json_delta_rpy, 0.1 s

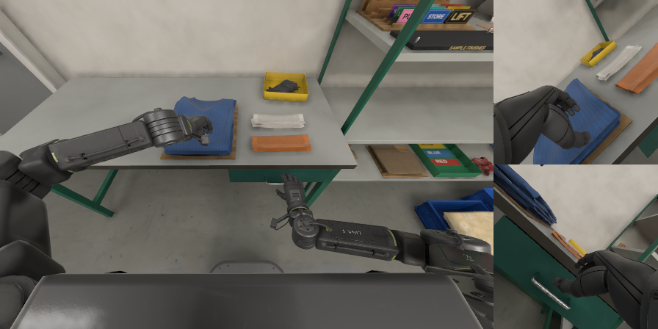R 415 -143 125, 57 1 -82, 82 1 57, 40, tips 39 28 103, 19 84 104, 3 77 107, -11 71 103, -24 69 92. L 524 132 283, 19 -12 -98, -97 14 -20, 38, tips 13 -14 104, 18 -64 105, 3 -65 105, -11 -65 102, -23 -67 92. Base. Head 0 54. Camera 125 0 684, 58 0 -82, 0 -100 0

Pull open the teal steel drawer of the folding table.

{"right": {"grip": 0.36, "thumb": {"thumb_x": -6.6, "thumb_y": 13.7, "thumb_z": -10.4}, "index": {"index_x": 0.4, "index_y": 3.4, "index_z": -3.1}, "middle": {"middle_x": 0.4, "middle_y": 5.9, "middle_z": -4.4}, "ring": {"ring_x": -0.9, "ring_y": 13.4, "ring_z": -8.5}, "little": {"little_x": -2.0, "little_y": 8.5, "little_z": -6.0}}, "left": {"grip": 0.48}}
